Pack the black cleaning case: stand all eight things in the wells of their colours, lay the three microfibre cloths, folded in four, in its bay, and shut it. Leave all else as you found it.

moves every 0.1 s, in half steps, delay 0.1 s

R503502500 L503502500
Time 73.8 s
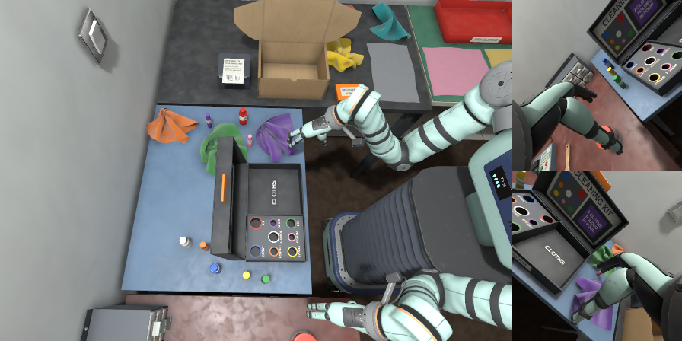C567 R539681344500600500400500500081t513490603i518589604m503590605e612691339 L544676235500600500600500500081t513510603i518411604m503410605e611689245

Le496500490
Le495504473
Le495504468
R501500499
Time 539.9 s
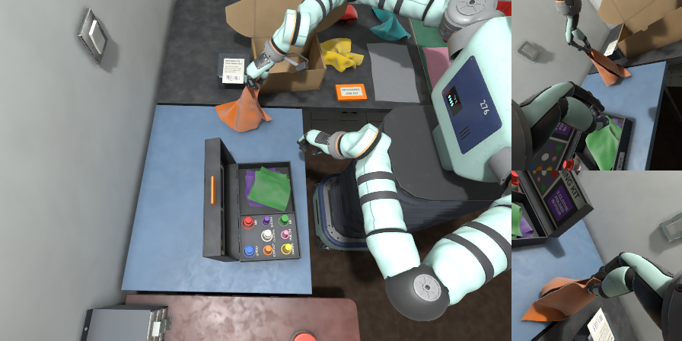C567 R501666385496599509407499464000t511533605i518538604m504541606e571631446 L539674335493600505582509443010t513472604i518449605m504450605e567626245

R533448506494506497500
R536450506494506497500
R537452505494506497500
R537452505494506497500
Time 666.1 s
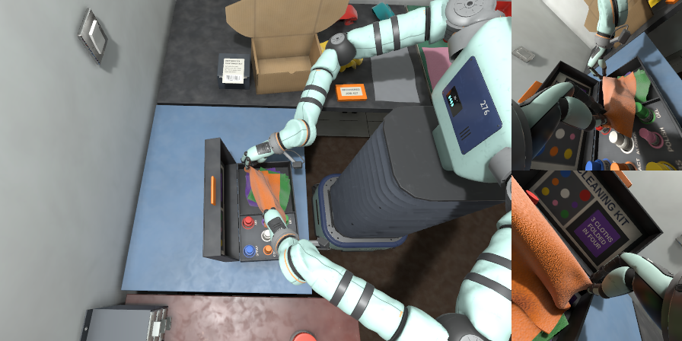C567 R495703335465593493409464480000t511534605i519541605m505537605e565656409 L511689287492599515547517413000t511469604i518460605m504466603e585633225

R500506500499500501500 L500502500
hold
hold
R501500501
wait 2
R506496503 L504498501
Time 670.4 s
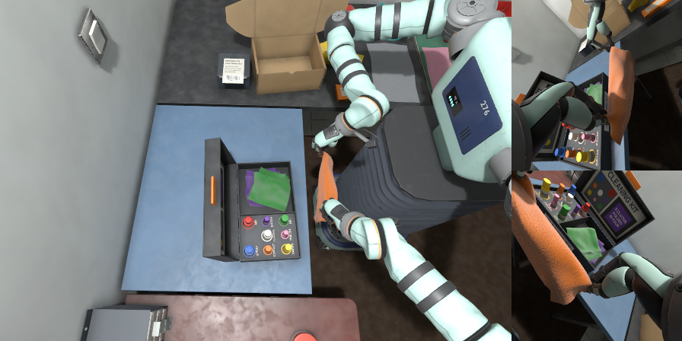C567 R551691342509600501402509483000t511534605i519541605m505537605e563648420 L550685290500600500557500418000t511469604i518460605m504466603e601616214

R503534503 L504516504
R501530501 L504514504
R501526501 L504514504
R503520503 L502510504
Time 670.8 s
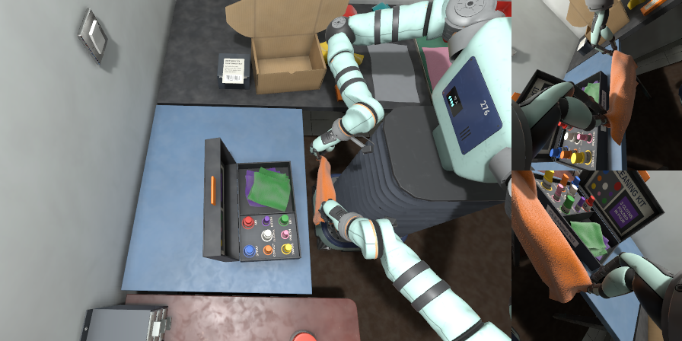C567 R551697342509600501402509483000t511534605i519541605m505537605e565652420 L550688291500600500557500418000t511469604i518460605m504466603e600618215

R504512501 L502506504
R501506501 L503504503
hold
hold
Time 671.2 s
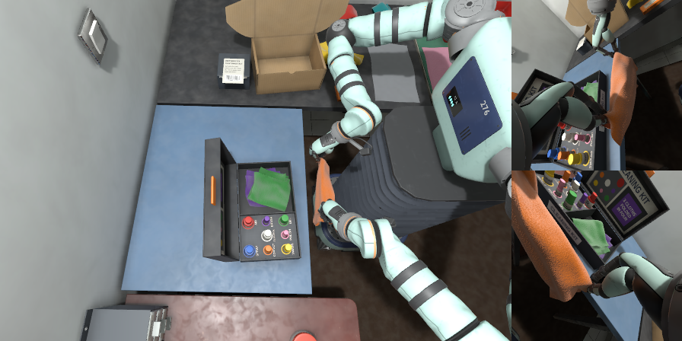C567 R551701342509600501402509483000t511534605i519541605m505537605e566654421 L550690291500600500557500418000t511469604i518460605m504466603e600620215

hold
hold
hold
hold
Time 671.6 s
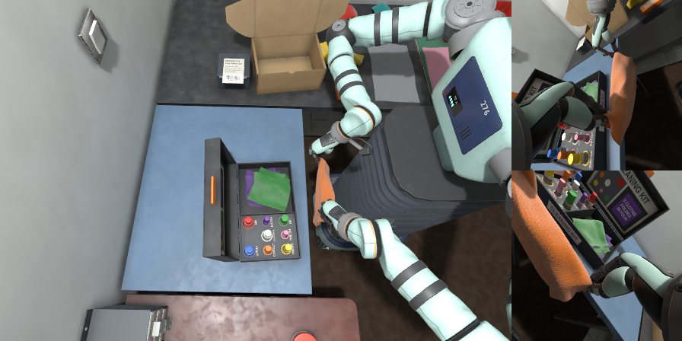C567 R551701342509600501402509483000t511534605i519541605m505537605e566654421 L550690291500600500557500418000t511469604i518460605m504466603e600620215

R499502501 L500500503
R496502502501500501500 L497500503
R490502502500500503500 L493502502e493496504
R486502503499500504500e503502503 L489502500501502501500e493494504
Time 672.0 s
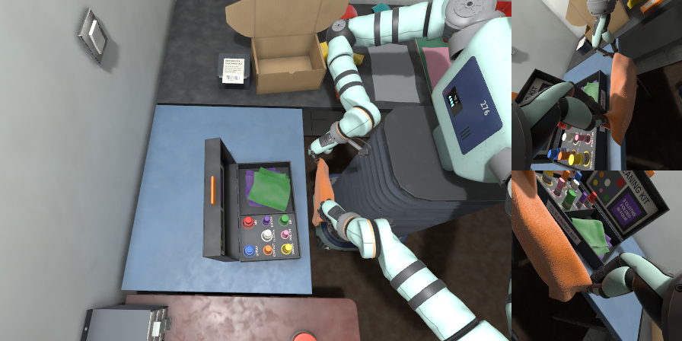C567 R550701342508600502402508483000t511534605i519541605m505537605e566654420 L549690291500600500557500418000t511469604i518460605m504466603e599620215

R482502502499500504500 L486502500503502503500
R479504502499500504500 L484502502
R476500502499500507500 L482500502503502503500
R475502503499500507500 L483502503503502503500
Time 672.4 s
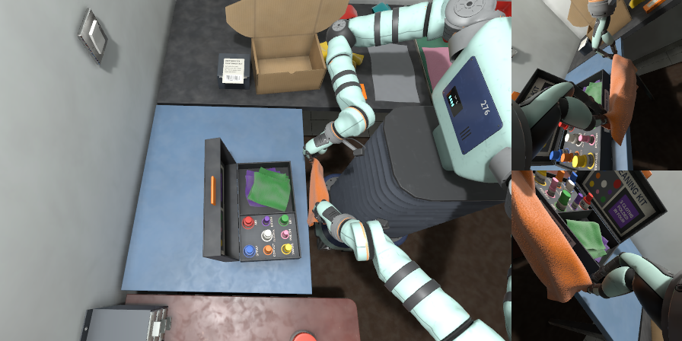C567 R546701342506600501402506482000t511534605i519541605m505537605e566654421 L546690291499600502557502418000t511469604i518460605m504466603e598619216

R476502502 L484502502
R477502503499500504500 L483500500503502503500
R477502503499500507500 L483502500
R476502502499500507500 L484502502503500503500
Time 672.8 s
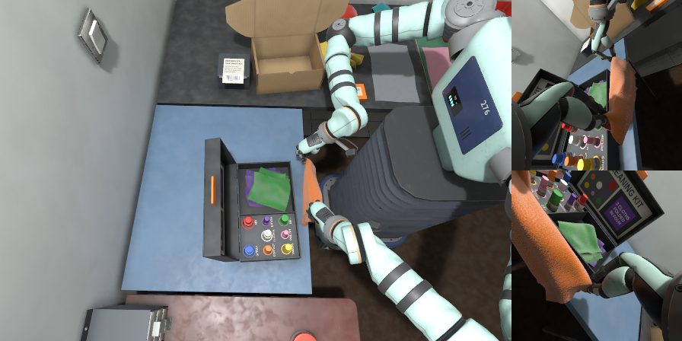C567 R539701342501600500402501482000t511534605i519541605m505537605e566654421 L541690291497600505555505417000t511469604i518460605m504466603e597620216

R477502501 L483502503503502503500
R479502502499500504500 L482502502503502503500
R476502502499500507500 L482500502
R477502503499500507500 L484500502503502503500
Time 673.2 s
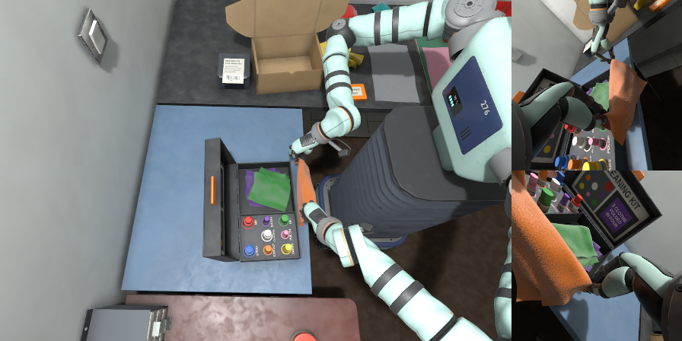C567 R534701342497600500402497482000t511534605i519541605m505537605e566654421 L537690291496600507554508416000t511469604i518460605m504466603e595621217

R480502503 L486502503
R484502502499500504500 L487502502
R487502502 L493500502501500501500
R493504502 L497502500
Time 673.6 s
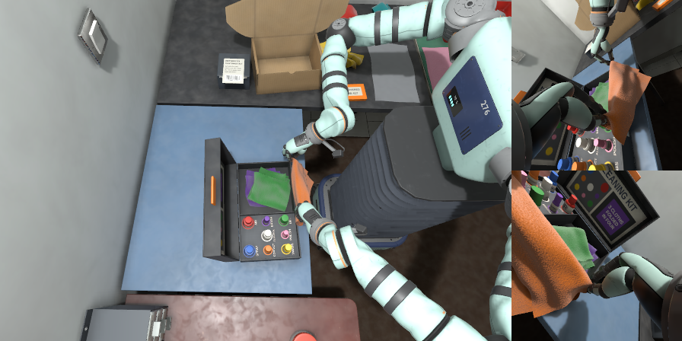C567 R529702342494600499402494483000t511534605i519541605m505537605e566653421 L533690291495600508553510416000t511469604i518460605m504466603e593623218

R499502501 L499502501
hold
hold
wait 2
R499502501500500503500
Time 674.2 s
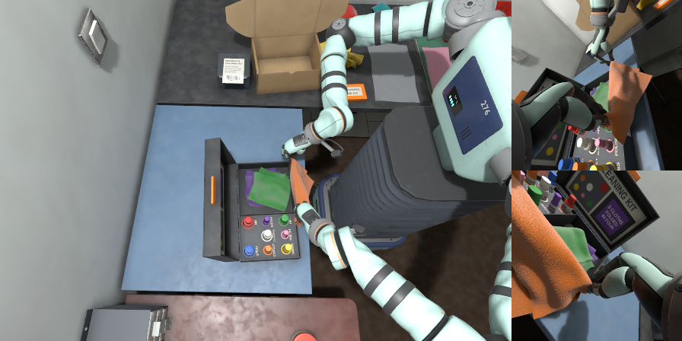C567 R528702342494600499402494482000t511534605i519541605m505537605e566653421 L532690291495599509553510416000t511469604i518460605m504466603e593623218

R496502502 L499500501
R492502503 L496500502
R487502502499500504500 L492502503501502501500
R484502502 L487502502
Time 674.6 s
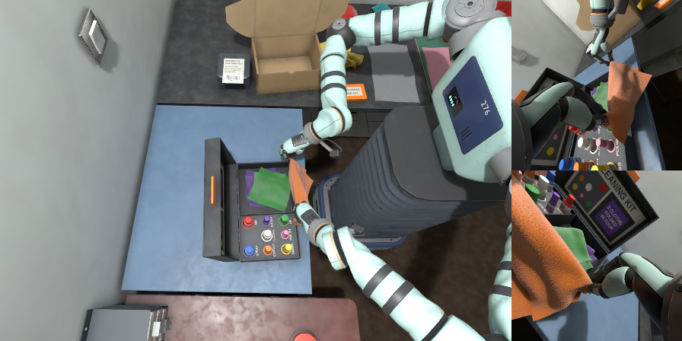C567 R527702342493600499402493482000t511534605i519542605m505537605e566653421 L532690291495599509553510416000t511469604i518460605m504466603e593623218

R483502500499498504500 L487500502501502501500
R482502502499498504500 L487500502
R482502502500498506500 L487502502501500501500
R482500502499498507500e494490497 L486500500503500503500
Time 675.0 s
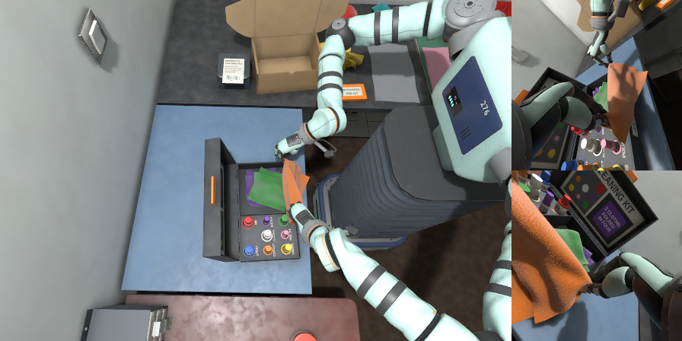C567 R522702342489599498402489482000t511534605i519542605m505537605e565653420 L528690291494599510552512415000t511469604i518460605m504466603e592625219

R482500502 L487500502
R482502502499500504500 L487500502501502501500
R482502502497500506500 L486500500501502501500
R482502502499498504500 L487502502501500501500
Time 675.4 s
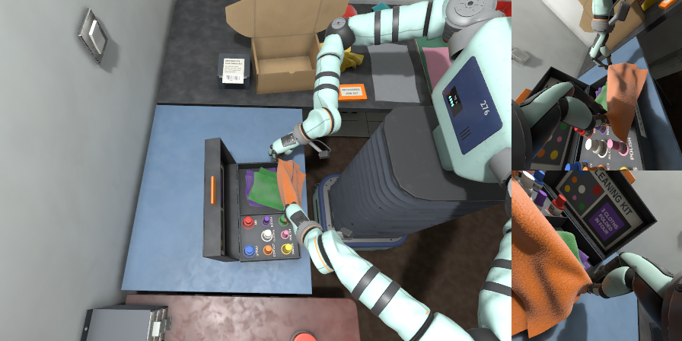C567 R518702342486599497403486481000t511534605i519542605m505537605e565652420 L525690291493599512551514415000t511469604i518460605m504466603e590626220

R482502502499498504500 L487502502501500501500
R482500502499500507500 L487500502503502503500
R482500502500500506500 L487500502
R482502502499498504500 L487500502
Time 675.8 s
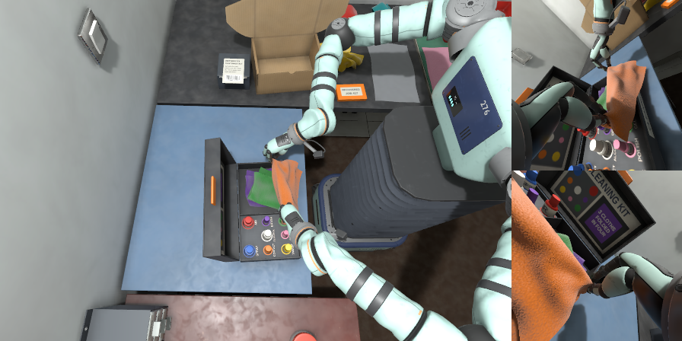C567 R513702341482598497404481480000t511534605i519542605m505537605e564652419 L521690291492599514550516415000t511469604i518460605m504466603e589629221

R483502500499498504500 L487500502501500501500
R484502502497500506500 L489500500
R484502502499500507500 L492502500
R486502500500500506500 L492502500499502501500
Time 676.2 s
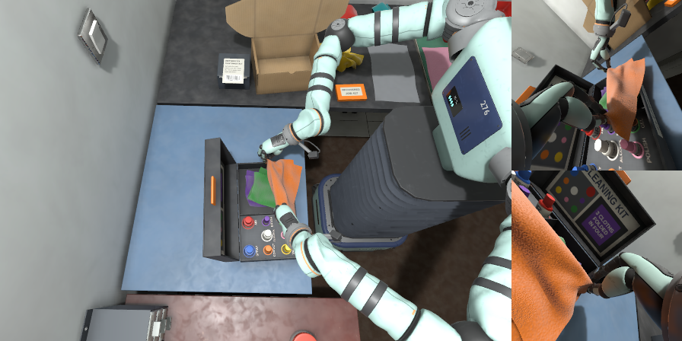C567 R509702341479598495404479480000t511534605i519542605m505537605e564652418 L518690291492598515550517415000t511469604i518460605m504466603e588630222

R486502500499500504500 L492500500
R486502500497500506500 L494500500
R487500499499500507500 L493500499
R487502499499500507500 L492500500
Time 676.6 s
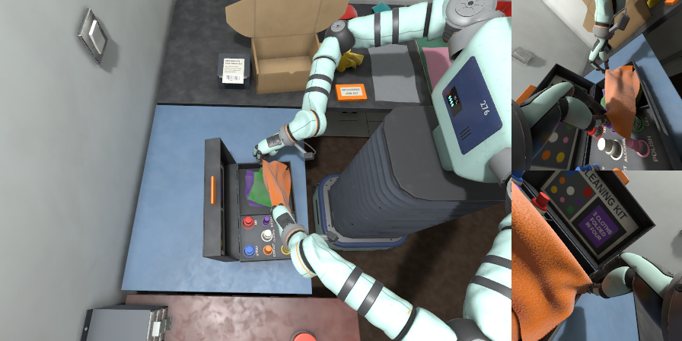C567 R505702341475597495406474480000t511534605i519541605m505537605e564652417 L516690290491599515549517414000t511469604i518460605m504466603e587631223

R486502500 L493500502500502500500
R487502499499500504500e496492493 L494500500
R490500499499500504500 L494500500
R494500500499500504500
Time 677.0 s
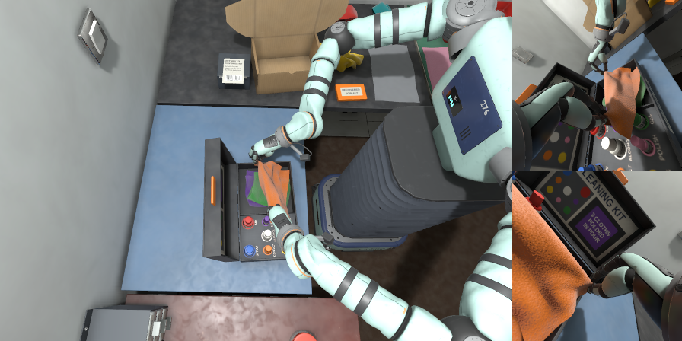C567 R502702340472596494406471480000t511534605i519541605m505537605e564652416 L514690290492599515548517414000t511469604i518460605m504466603e586632224

L500500500
R500502503
hold
hold
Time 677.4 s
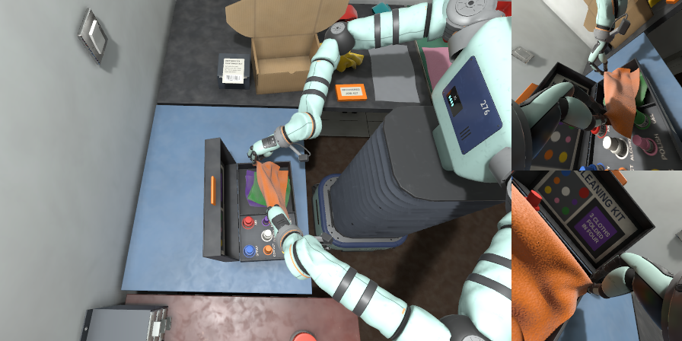C567 R500702340470595493407469480000t511534605i519541605m505537605e564652415 L513690290492599515548517414000t511468604i518460605m504466603e586632224

hold
R500500500 L501500501
R500502497 L500500500
R498502496 L500500497
R496502493500500503500 L498502496500502500500
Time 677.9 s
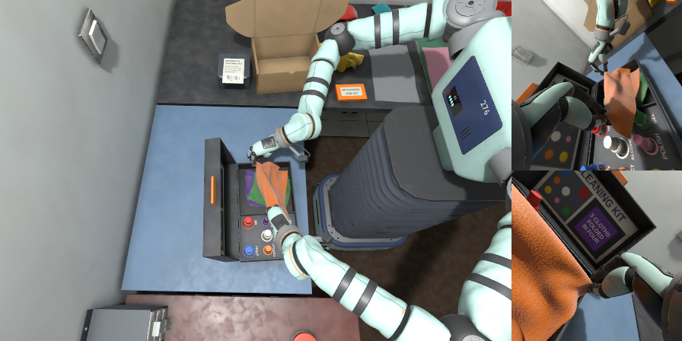C567 R500702339470595494407469480000t511534605i519541605m505537605e564652415 L513690289492599515548517414000t511468604i518460605m504466603e586632224

R494504492 L496502493
R493504490500500503500 L496500490e494496503
R491504489499500504500 L496500490
R491504489 L497500492500502500500
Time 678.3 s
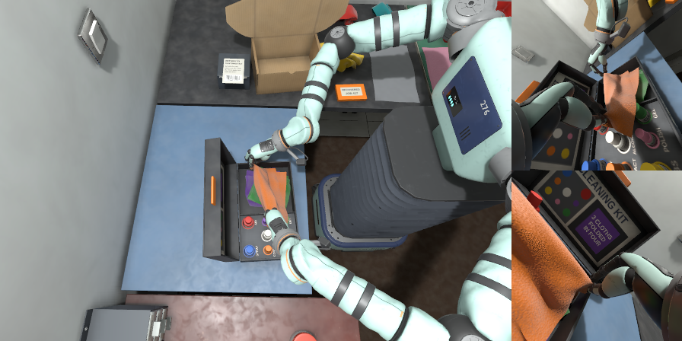C567 R498703337468594494408467480000t511534605i519541605m505537605e563653412 L512690287492598515547517414000t511468604i518460605m504466603e585632225

R494506492 L497500494
R496508493499500501500 L497502497
R497510494 L499502499
R498510496 L497502500
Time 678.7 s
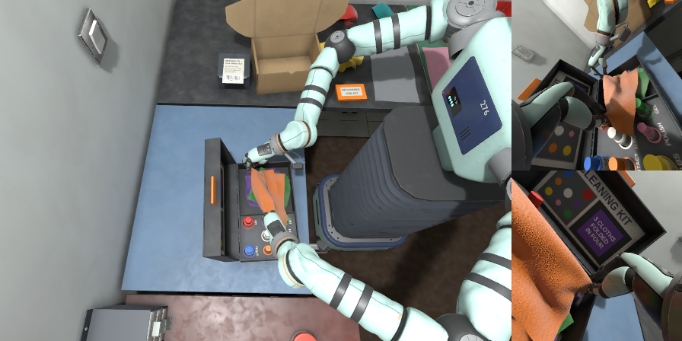C567 R496704334467594493408466481000t511534605i519541605m505537605e563653409 L511690286492598516546517413000t511468604i518460605m504466603e585633225

R499510499 L497502500
R499512499
R498510496 L499502501
R500508497
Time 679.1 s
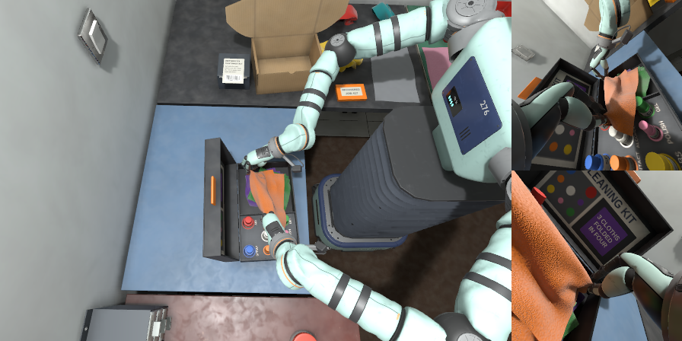C567 R495706334467594493408466481000t511534605i519541605m505537605e564654407 L510690285492598515547517413000t511469604i518460605m504466603e585633225

R500506500
R501504501 L501500501
R501502501
hold
hold
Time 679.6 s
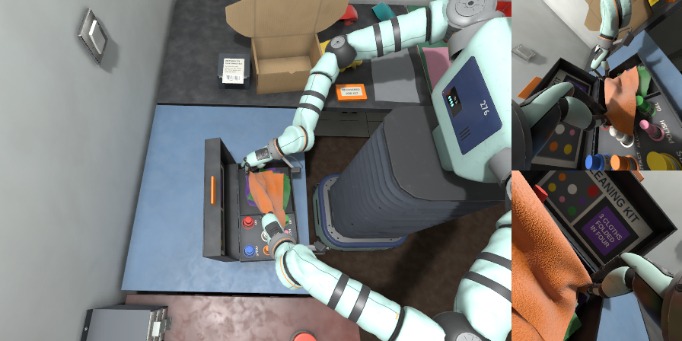C567 R495708333467594493408466481000t511534605i519541605m505537605e564655405 L509690285492598515547517413000t511469604i518460605m504466603e585634225

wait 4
Rt503516493i497492496m499499497
Rt502500498i499505500m499511501
Rt502489500i499516501m500517501
Rt503487500i500515500m500513501
Rt502486501i499512499m500511500
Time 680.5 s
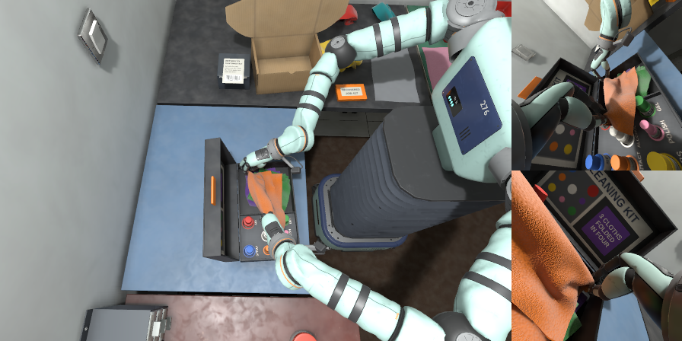C567 R495708333467594493408466481000t512533604i518547606m504546605e564655405 L509690285492598515547517413000t511469604i518460605m504466603e585634225

Rt500494500i500504499
hold
hold
hold
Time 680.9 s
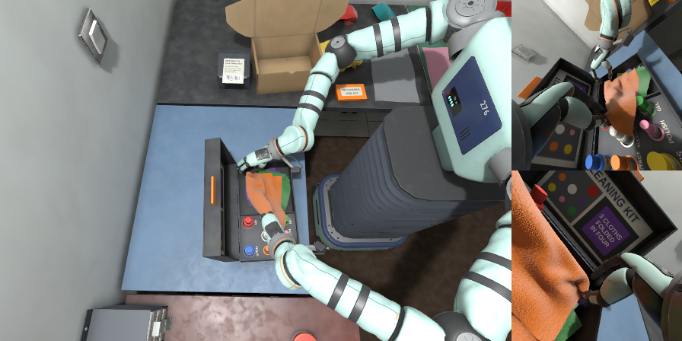C567 R495708333467594493408466481023t513522604i518557605m504556605e564655405 L509690285492598515547517413000t511469604i518460605m504466603e585634225

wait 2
R503498500
R504496501
R503492503
R504486504
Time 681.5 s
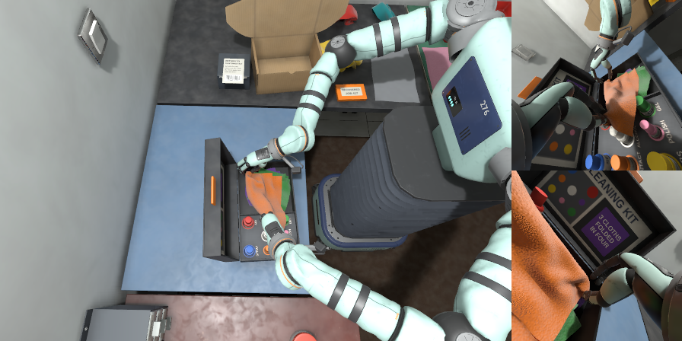C567 R495707333467594493408466481023t513522604i518557605m504556605e564655406 L509690285492598515547517413000t511469604i518460605m504466603e585634225

R507482504
R507478507500498500500e492480512
R509472511501498499500
R513468515501498496500
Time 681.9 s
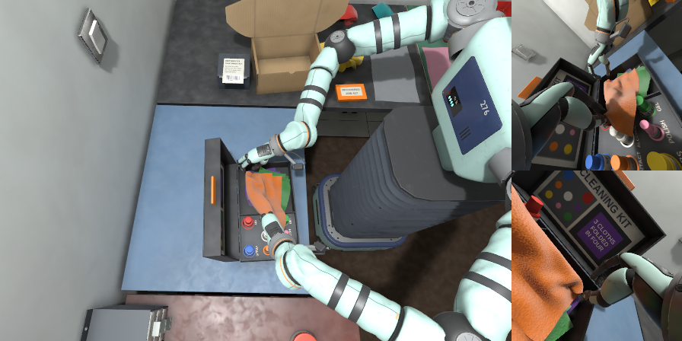C567 R496702334467594493408466480023t513522604i518557605m504556605e563653408 L509690285492598515547517413000t511469604i518460605m504466603e585634225

R516466521501496493500
R518464525503494491500
R520464531503494491500
R523466536501492493500
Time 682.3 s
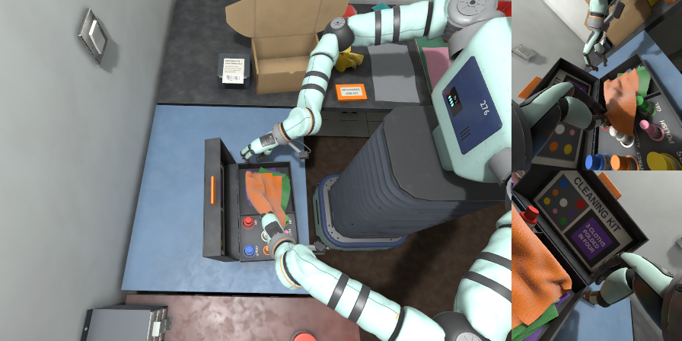C567 R500694338472596493407471476023t513522604i518557605m504556605e562648415 L509690285492598516547517413000t511469604i518460605m504466603e585634225

R526472545501490493500
R529476550501488493500e508464558
R532480556503486494500e514462563
R534484560503486494500
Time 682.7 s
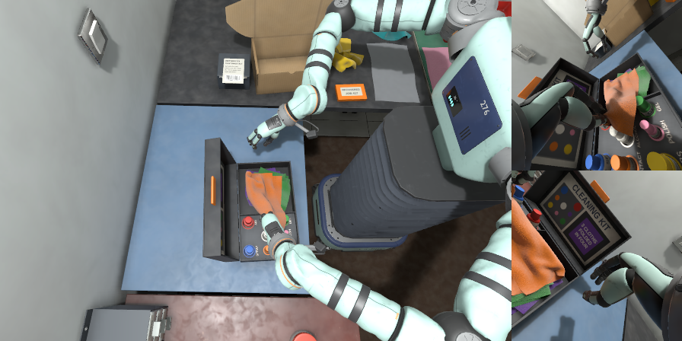C567 R505688348477597492408476468023t513522604i518557605m504556605e563641427 L509690285492598516547517413000t511469604i518460605m504466603e585634225

R535486561503486494500
R534486560503484494500
R534486560503484494500
R534486560501486493500
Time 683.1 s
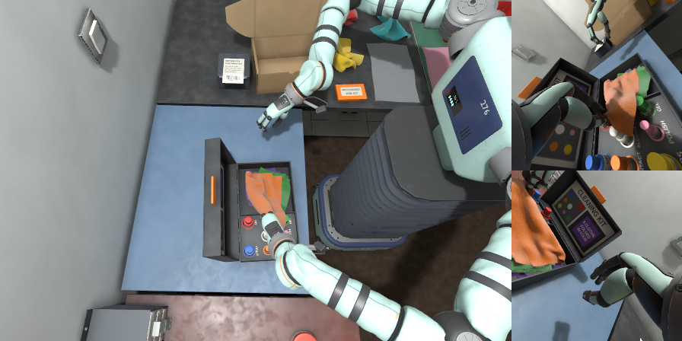C567 R513684361481598492412480457023t513522604i518557605m504556605e569635442 L509690285492598516547517413000t511469604i518460605m504466603e585634225

R534486560501486493500
R534486560503486494500
R531488554503486494500
R526490545501488496500
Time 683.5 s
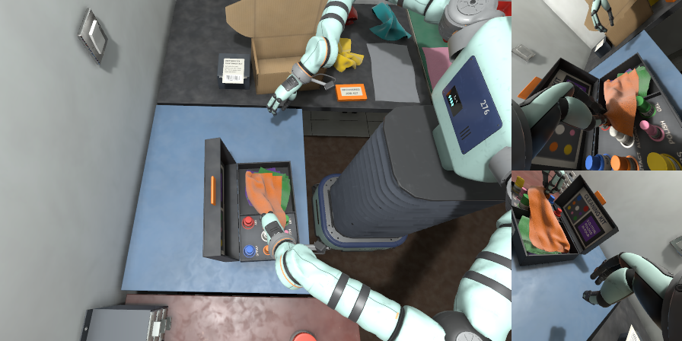C567 R519681373485599492416483449023t513522604i518557605m504556605e577627454 L509690285492598515547517413000t511468604i518460605m504466603e585634226

R518492531501492496500
R510496518
R506500508501498499500
hold
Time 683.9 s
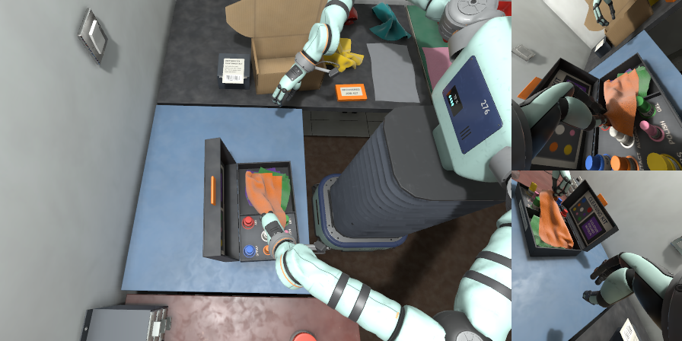C567 R523679380489599492419486444023t513522604i518557605m504556605e583622460 L509690286492598515547517413000t511468604i518460605m504466603e585634226

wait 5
R501502499
hold
R503502500
hold
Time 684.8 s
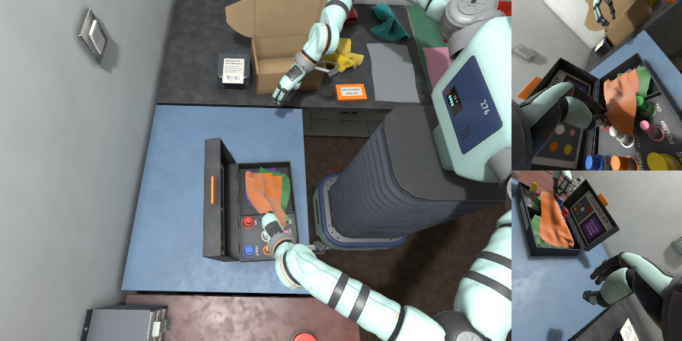C567 R523679380489599492419487443023t513522604i518557605m504556605e583622460 L509690285492598515547517413000t511468604i518460605m504466603e585633226

L501500501
L502498504497500500500
L502494510496502499500
L500490514493502496500
L500486517490502496500
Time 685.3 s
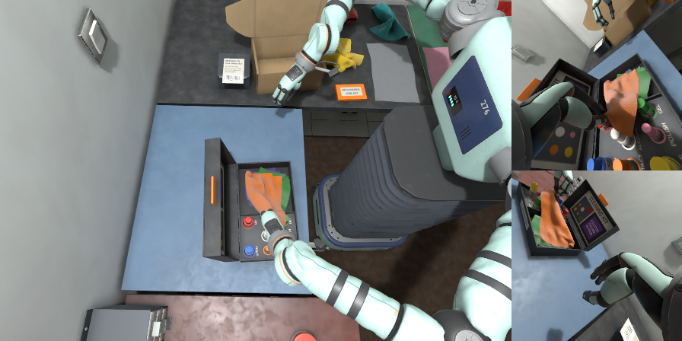C567 R523679380489599492419487443023t513522604i518557605m504556605e583622460 L509689287493599513546515412000t511468604i518460605m504466603e584633226

L501482523489504495500
L499482527487504493500
L501484528484504493500
L499486530484504493500
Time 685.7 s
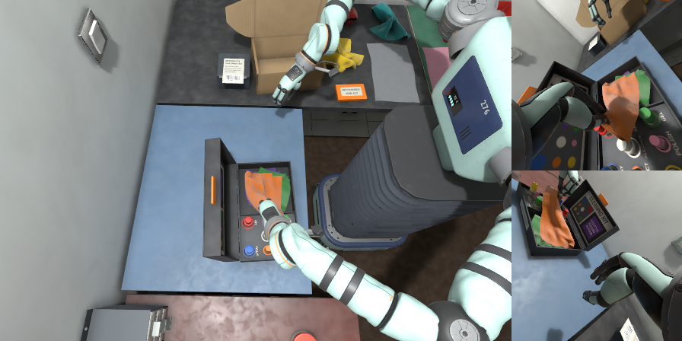C567 R523679380489599492419487443023t513522604i518557605m504556605e583622460 L509686292498600504544504410000t511468604i518460605m504466603e579628230

L499488533484506493500
L499490533484506493500
L498492534484506493500
L498496534486506495500
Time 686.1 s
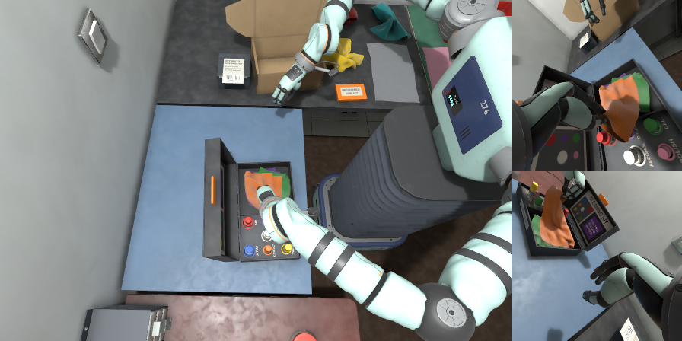C567 R523679380489599492419487443023t513522604i518557605m504556605e583622460 L508683298504600492540491409000t511468604i518459605m504466603e573624236

L501500534486506495500i497517491
L501502531486506495500
L502506530487506496500
L502510530487506496500t504476489
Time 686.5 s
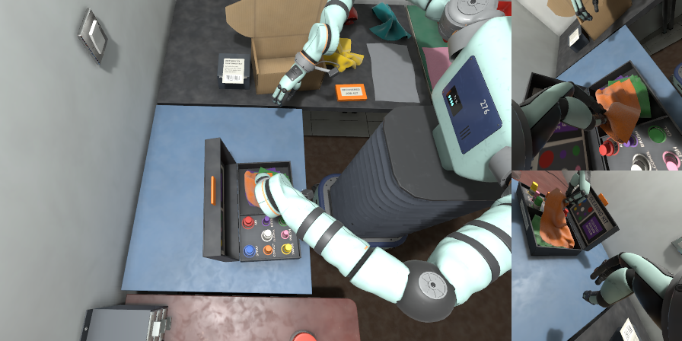C567 R523679381489599492419487443023t513522604i518557605m504556605e583622460 L508683304507598482536480409000t512468604i518459605m504466603e566622245

L501512528487506496500
L501514528489506497500e480494544
L502514527489506497500
L503512525489506497500
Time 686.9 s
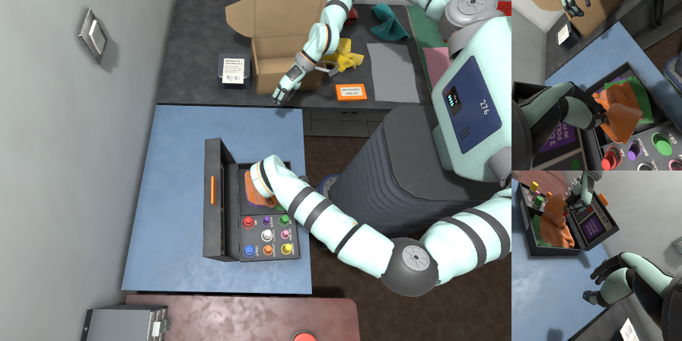C567 R523679381489599492419487443023t513522604i518557605m504556605e583622460 L507685311509596472531471409000t512468604i519459605m504466603e562621254

L502510524490504499500
L502510516493504499500
L502508510496502499500
L503504506497502500500
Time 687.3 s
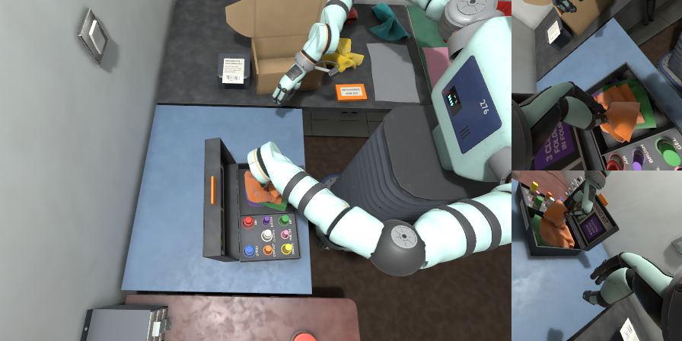C567 R523679381489599492419486443023t513522604i518557605m504556605e583622460 L507688316510593465526463411000t512467604i519459605m504466603e559621262

hold
hold
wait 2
L503502497
L501502496
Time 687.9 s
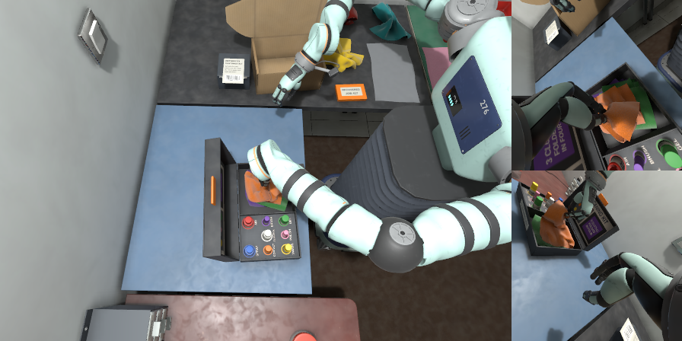C567 R523679381489599492419486443023t513522604i518557605m504556605e583622460 L507688316510593464526462411000t512467604i519459605m504466603e559621263

hold
L503500497
hold
hold
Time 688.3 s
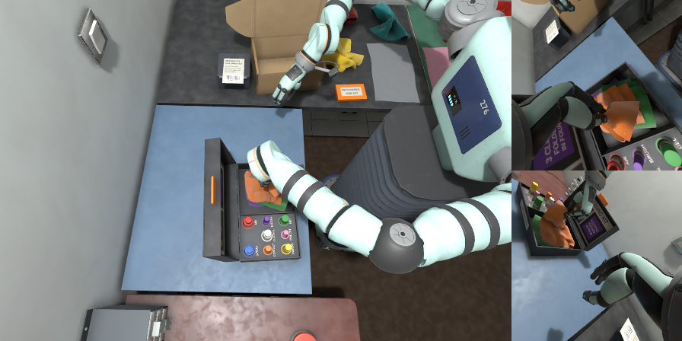C567 R523679381489599492419486443023t513522604i518557605m504556605e583622460 L507688316510593464526462411000t512467604i519459605m504466603e559621263

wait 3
L503504503499500499500
L502506504
L502508507496498499500
L503512511493498499500
